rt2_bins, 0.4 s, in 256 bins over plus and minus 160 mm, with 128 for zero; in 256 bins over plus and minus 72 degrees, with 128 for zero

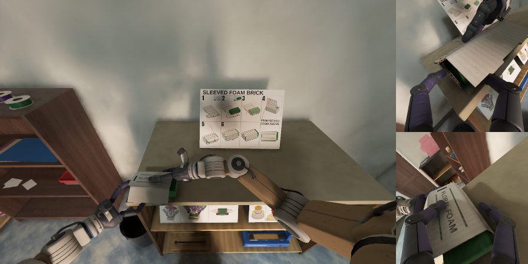R 487 -18 55, 49 77 -42, 57 -64 -51, 66, tips 0 -41 146, 0 41 146. L 467 67 25, 55 -82 -17, -82 -48 -33, 65, tips 0 41 146, 0 -40 148. Base. Camera 101 -31 549, 73 -29 -62, -36 -93 0

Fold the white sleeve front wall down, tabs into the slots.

0 130 127 128 128 128 128 125 128 128 128 128 128 128 128 128 128 128 128 128 118 128 129 128 128 128 128 128 128 128
